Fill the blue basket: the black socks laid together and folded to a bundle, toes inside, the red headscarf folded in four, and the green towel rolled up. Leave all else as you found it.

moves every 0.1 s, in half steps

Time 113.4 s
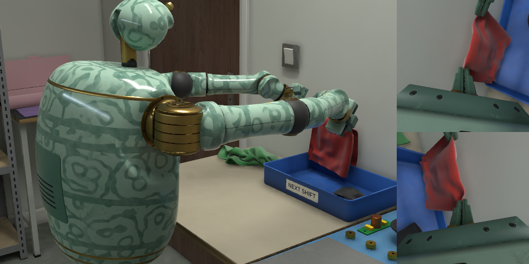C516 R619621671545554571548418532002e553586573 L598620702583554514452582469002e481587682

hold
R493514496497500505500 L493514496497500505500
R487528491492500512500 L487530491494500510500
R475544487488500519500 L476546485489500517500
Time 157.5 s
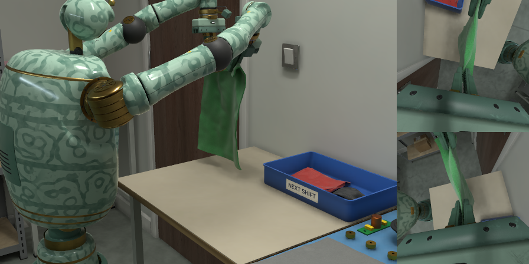C516 R526579702468586541584505555007e509554620 L508572730502599487417495445005e443546716

hold
hold
hold
hold
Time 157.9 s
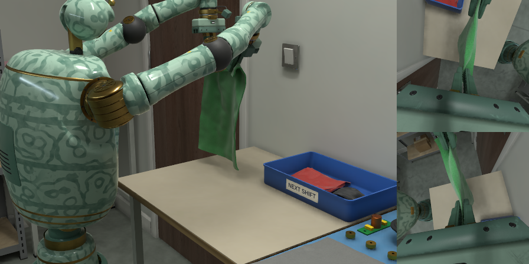C516 R526579702468586541584505555007e509554620 L508572730502599487417495445005e443546716

R493512493497498501500 L494514494500498500500
R490526486 L489530488498498499500
R486536484 L483536482497498498500
R475550477498498499500 L472554473495498497500
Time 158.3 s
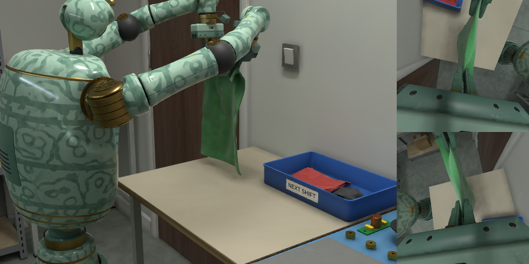C516 R524584700468586540583505555007e512557616 L506578728503599487417495444005e436545728

R463570465496496500500 L460574463494496498500
R454582461494494498500 L448586459492496497500
R449586461494494498500 L441592458492494497500
R445586460492496497500 L437594457492494497500
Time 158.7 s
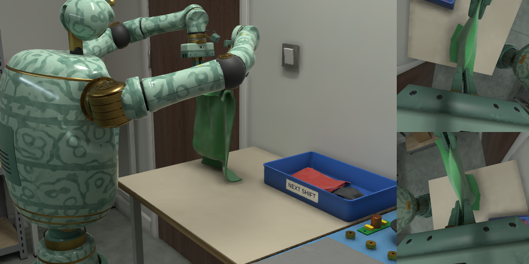C516 R516600693468588536581506558007e518565605 L497595720505598483419494442005e425555746

R441586458494496498500 L435594456491496499500
R439584459494494498500 L433592457491496499500
R438584460493494500500 L431594459493496500500
R438584463493496500500 L431594459493496500500
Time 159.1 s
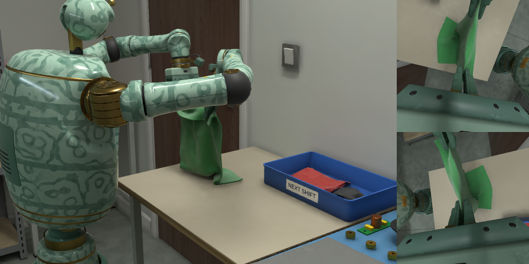C516 R503618685468590530579508560007e520573597 L483615711507597479421492440005e416569757

R438584460493496500500 L431592459493494500500
R438584460494494498500 L431590459491494499500
R437582462494494498500e500528488 L430590460491496499500
R434582463492494497500e500528493 L429590459494496498500
